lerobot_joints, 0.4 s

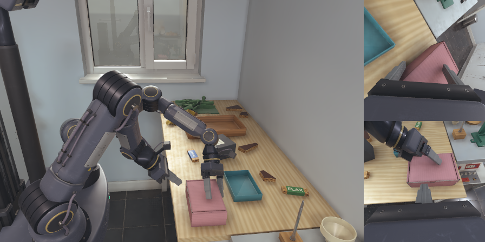R joints -35 44 12 123 -103 53 133, 436 15 109, 71 -4 -70, -5 -100 0, 0. L joints 17 69 45 72 -27 50 -20, 575 -17 53, -4 -65 -76, -66 -56 50, 98. Torso joints 533. Base. Camera 287 -776 736, 18 89 -42, 98 -18 3
{"right_j1.pos": -35.3, "right_j2.pos": 43.7, "right_j3.pos": 11.8, "right_j4.pos": 122.8, "right_j5.pos": -102.9, "right_j6.pos": 52.8, "right_j7.pos": 132.7, "right_grip.pos": 0, "left_j1.pos": 16.5, "left_j2.pos": 69.3, "left_j3.pos": 44.5, "left_j4.pos": 72.0, "left_j5.pos": -27.1, "left_j6.pos": 50.3, "left_j7.pos": -20.5, "left_grip.pos": 89, "t1.pos": 532.6, "forward.pos": 0.0, "left.pos": 0.0, "turn_left.pos": 0.0}

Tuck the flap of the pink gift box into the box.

{"right_j1.pos": -35.3, "right_j2.pos": 43.8, "right_j3.pos": 11.8, "right_j4.pos": 122.7, "right_j5.pos": -102.8, "right_j6.pos": 52.8, "right_j7.pos": 132.7, "right_grip.pos": 0, "left_j1.pos": 16.5, "left_j2.pos": 69.4, "left_j3.pos": 44.3, "left_j4.pos": 72.0, "left_j5.pos": -27.3, "left_j6.pos": 50.0, "left_j7.pos": -20.5, "left_grip.pos": 89, "t1.pos": 532.6, "forward.pos": 0.0, "left.pos": 0.0, "turn_left.pos": 0.0}
